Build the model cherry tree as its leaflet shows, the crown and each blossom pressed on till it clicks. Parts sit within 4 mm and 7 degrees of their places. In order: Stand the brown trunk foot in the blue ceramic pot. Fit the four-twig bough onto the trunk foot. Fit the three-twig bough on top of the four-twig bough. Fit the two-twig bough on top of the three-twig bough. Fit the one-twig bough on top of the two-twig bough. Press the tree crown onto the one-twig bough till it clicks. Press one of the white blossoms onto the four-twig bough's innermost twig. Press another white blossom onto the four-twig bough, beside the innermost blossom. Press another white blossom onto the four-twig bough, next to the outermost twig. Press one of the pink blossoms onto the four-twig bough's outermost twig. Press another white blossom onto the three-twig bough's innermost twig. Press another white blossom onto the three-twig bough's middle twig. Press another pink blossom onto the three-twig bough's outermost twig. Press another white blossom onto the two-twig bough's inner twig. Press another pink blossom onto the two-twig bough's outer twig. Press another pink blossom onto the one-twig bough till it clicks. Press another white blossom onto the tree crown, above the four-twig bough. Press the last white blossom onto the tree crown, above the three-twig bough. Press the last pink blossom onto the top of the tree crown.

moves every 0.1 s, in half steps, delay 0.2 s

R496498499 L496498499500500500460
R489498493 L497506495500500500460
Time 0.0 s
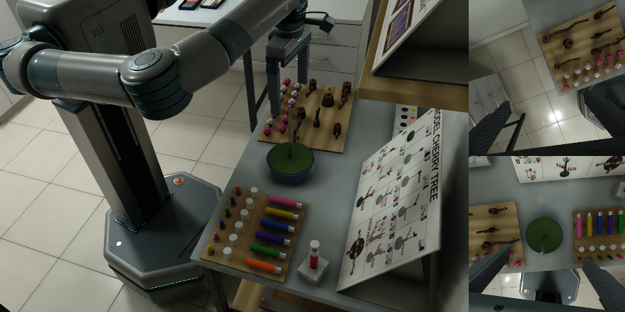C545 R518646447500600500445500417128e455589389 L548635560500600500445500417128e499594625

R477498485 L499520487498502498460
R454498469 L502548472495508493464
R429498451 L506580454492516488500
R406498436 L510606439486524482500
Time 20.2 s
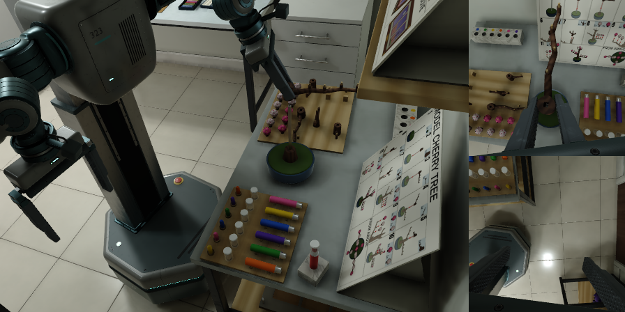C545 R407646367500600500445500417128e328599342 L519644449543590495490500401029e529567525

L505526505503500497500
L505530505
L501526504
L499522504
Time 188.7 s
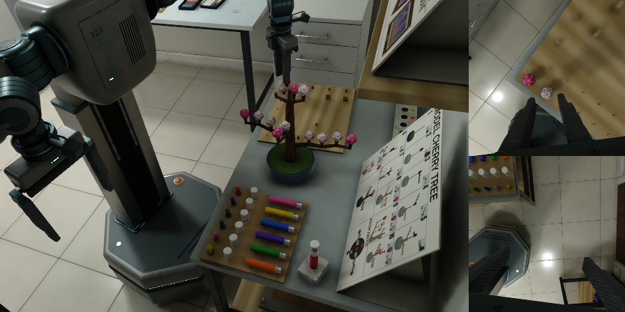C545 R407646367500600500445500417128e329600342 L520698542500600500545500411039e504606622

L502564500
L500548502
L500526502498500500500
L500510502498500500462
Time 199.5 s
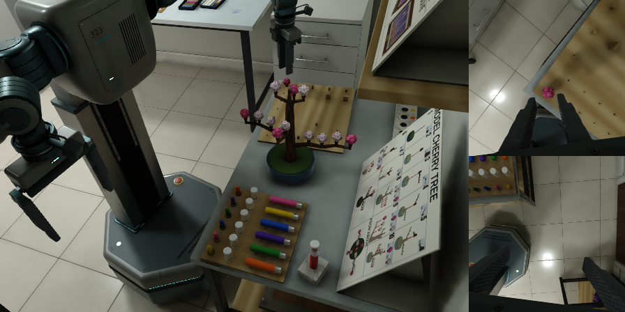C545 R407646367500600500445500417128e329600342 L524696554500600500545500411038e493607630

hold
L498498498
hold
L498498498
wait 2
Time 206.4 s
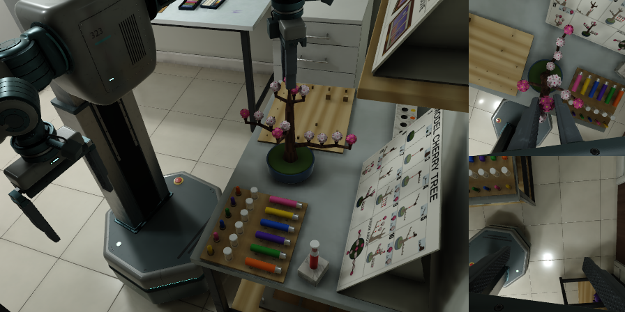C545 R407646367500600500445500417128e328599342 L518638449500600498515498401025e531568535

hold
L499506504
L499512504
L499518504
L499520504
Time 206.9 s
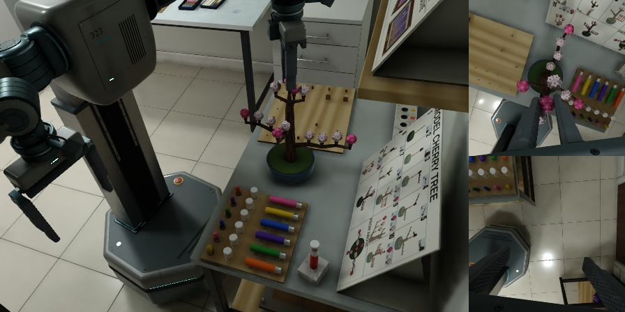C545 R407646367500600500445500417128e328599342 L518639449500600498515498401025e531568535

hold
hold
L499510504
L499504504
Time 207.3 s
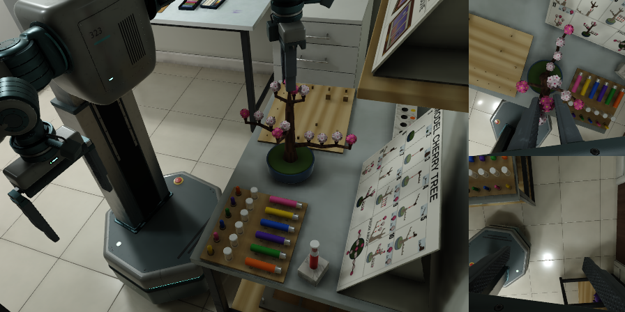C545 R407646367500600500445500417128e329599342 L518639449500600497515497401025e531569535

L499498504
L499492504
hold
hold
hold
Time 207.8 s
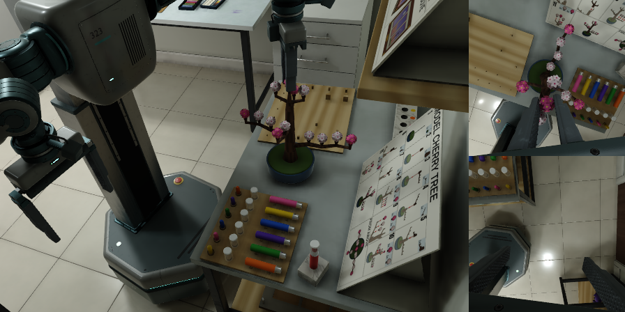C545 R407646367500600500445500417128e329599342 L518639449500600498515498401025e531569535

L499492504500500500514
hold
L499494504
hold
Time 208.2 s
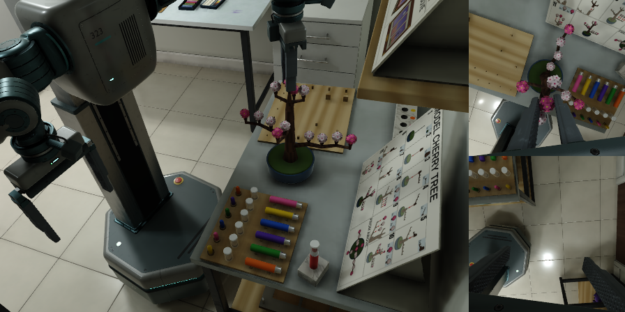C545 R407646367500600500445500417128e328599342 L518638449500600498515498401039e531568535

L500494502
L499482504
L499464506
L495446513
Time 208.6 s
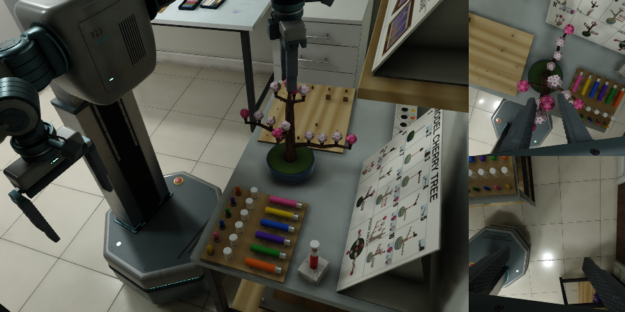C545 R407646367500600500445500417128e328599342 L518638449500600498515498401039e531568535

L486440528e489466522
L472444551
L454454578500500500522
L440464603
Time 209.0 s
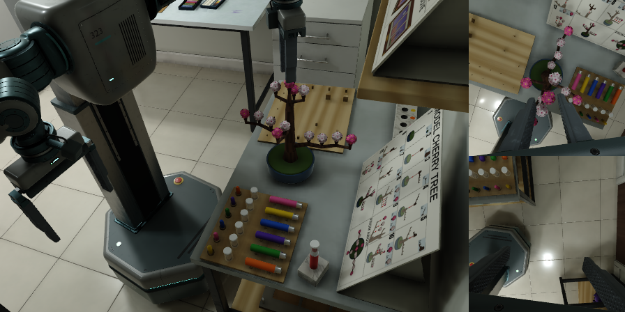C545 R407646367500600500445500417128e328599342 L517631451500600498515498401039e530565537

L436472611
L441480606
L452490586
L466498560
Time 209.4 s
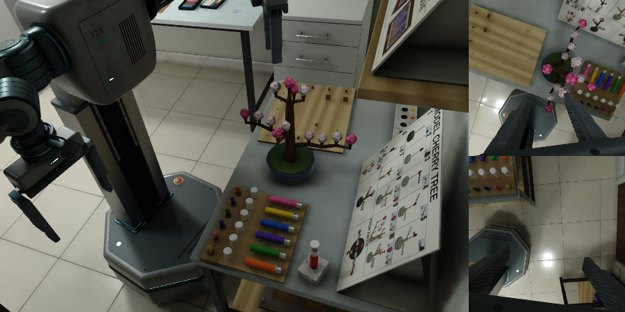C545 R407646367500600500445500417128e328599342 L507624467500600497515497401061e528560554

L480500536
L490500518
hold
hold
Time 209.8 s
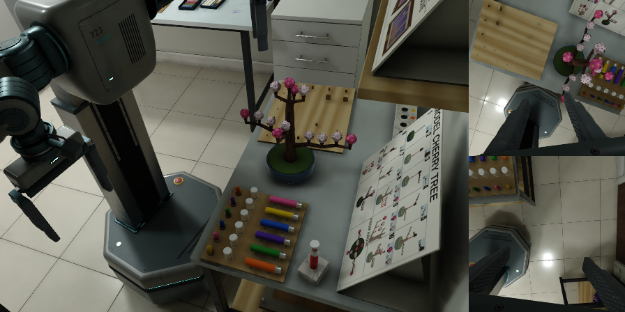C545 R407646367500600500445500417128e328599342 L502623477500600497515497401061e527560560

hold
hold
hold
hold
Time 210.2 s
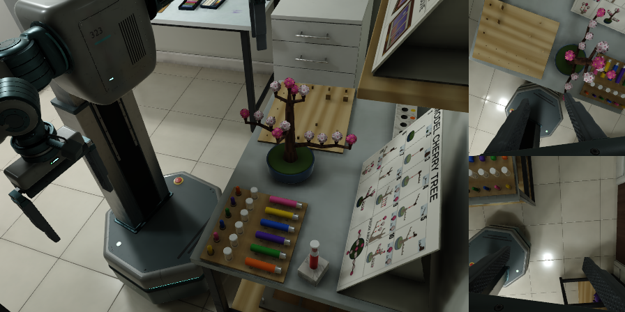C545 R407646367500600500445500417128e328599342 L502623477500600498515498401061e527560560

hold
hold
hold
hold
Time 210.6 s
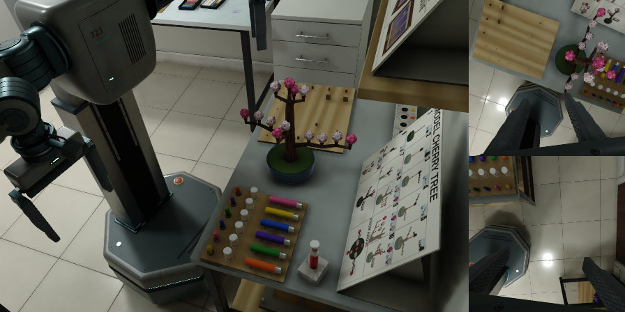C545 R407646367500600500445500417128e328599342 L502623477500600498515498401061e527560560

done
